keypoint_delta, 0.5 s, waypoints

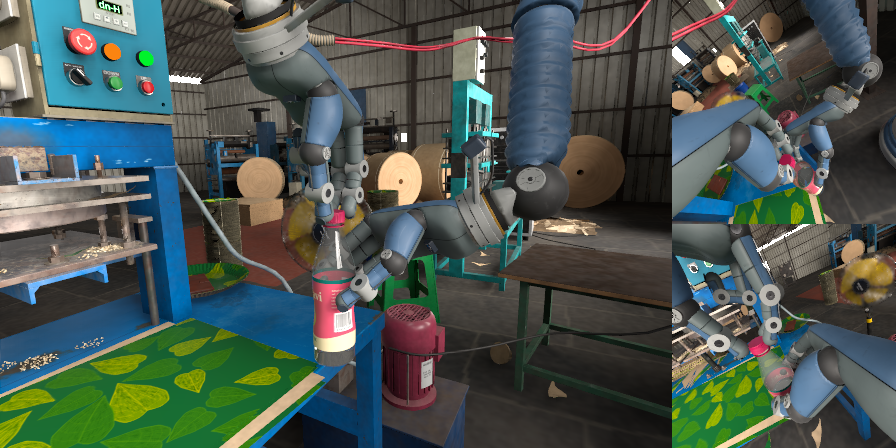R -4 203 554, -74 60 -32, -40 0 92, 50, tips 26 36 198, 36 112 199, 7 112 200, -22 107 194. L -8 72 550, 0 100 0, -43 0 -90, 24, tips 27 -49 198, 42 -98 200, 12 -98 199, -18 -69 90. Camera 364, -1 18 98, 100 3 0

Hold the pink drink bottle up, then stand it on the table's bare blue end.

R500499501495499512506500485t504523495i500486497m500493498 L500500501497500490505500508t500506500i500493500m500494500r500500500
